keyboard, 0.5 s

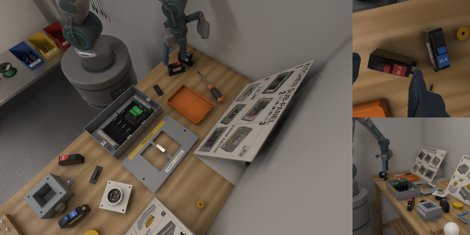R 20 622 623, 10 99 4, 92 -11 36, 67. Base. Camera 713, 0 89 45, 100 1 0

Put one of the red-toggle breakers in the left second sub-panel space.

> a2 f29 s1
